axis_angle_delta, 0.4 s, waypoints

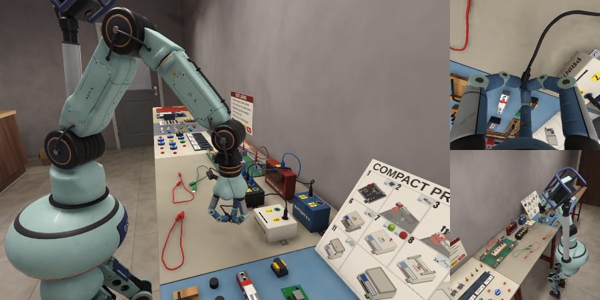R 397 -237 89, 1 -1 -100, 100 -8 2, 8, tips 0 -15 132, 7 7 131, -8 7 131. Base. Camera 229 -777 499, 26 91 -33, 96 -28 -1

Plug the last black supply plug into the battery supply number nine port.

position: -0.6 -0.2 -6.9; rotation: -0.29 0.95 0.06 0.4; gripper: 0.0; thumb: 0.0 0.6 -0.4; index: -0.5 -0.6 -0.5; middle: 0.6 -0.5 -0.5
base: 0.0 0.0 0.0
